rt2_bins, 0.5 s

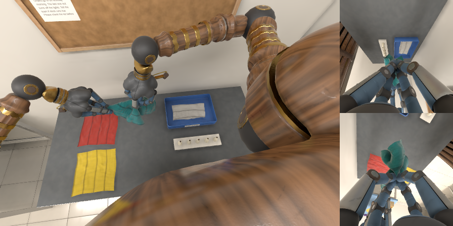R 461 -59 1267, 5 25 -97, -73 67 14, 4, tips 0 -13 176, 11 0 175, 2 11 175, -11 -3 175. L 513 87 1232, -15 -56 -81, 87 31 -38, 2, tips 0 10 182, 9 0 183, 2 -11 184, -10 2 184. Base. Head -28 64. Camera 92 -28 1861, 38 -20 -90, -46 -89 0

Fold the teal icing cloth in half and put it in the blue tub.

0 126 123 118 136 132 91 255 128 128 128 128 128 128 128 128 128 128 128 128 132 130 142 184 113 122 255 128 128 128 128 128 128 128 128 128 128 128 128 128 128 128 128 128
